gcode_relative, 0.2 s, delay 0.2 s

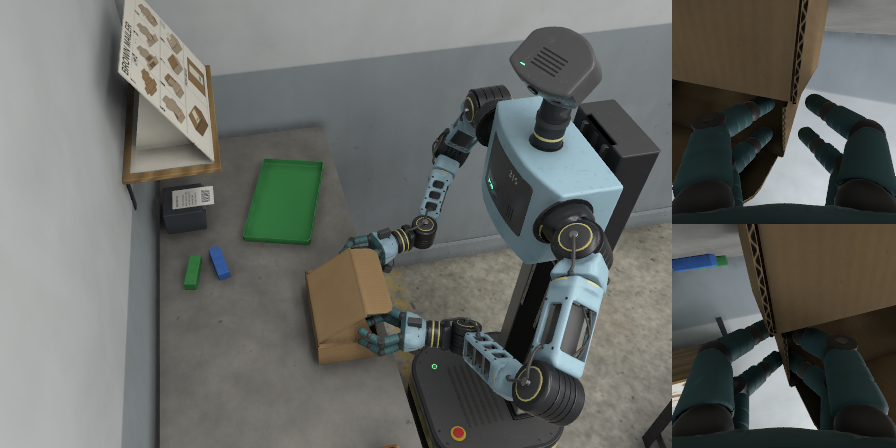R 456 -72 108, 97 24 0, -24 96 12, 0, tips 19 -14 130, 19 2 128, -19 7 129, -19 -8 131. L 454 129 109, 94 -34 -2, 34 94 -6, 26, tips 19 27 131, 19 -16 130, -19 -20 131, -19 23 131. Base. Camera 665 891 1249, -13 -69 -72, -98 20 -1

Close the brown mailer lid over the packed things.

T1 G91 G1 X0.0 Y0.0 Z0.0 A0.0 B0.0 C0.0 S0.5
T1 M100 (thumb) 0.0 -1.7 0.3
T2 G91 G1 X-10.7 Y4.0 Z2.5 A0.0 B0.0 C0.0 S51.4
T2 M100 (index) 0.0 -1.2 0.3
